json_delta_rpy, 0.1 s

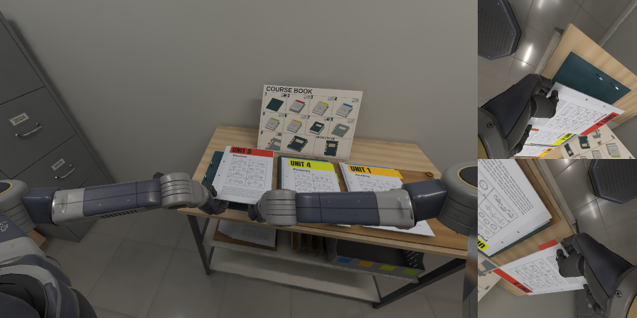R 514 18 89, 89 34 -30, -28 -10 -95, 0, tips 22 67 105, 22 75 126, 3 75 127, -12 79 122, -27 80 109. L 512 159 89, 90 -32 -30, 29 -8 95, 0, tips 22 -67 105, 22 -76 126, 4 -75 127, -12 -79 122, -27 -80 109. Base. Camera 117 17 593, 73 14 -66, 19 -98 0

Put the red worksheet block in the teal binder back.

{"right": {"position": {"x": 4.6, "y": 16.8, "z": -2.2}}, "left": {"position": {"x": 3.8, "y": 16.6, "z": -3.1}}}
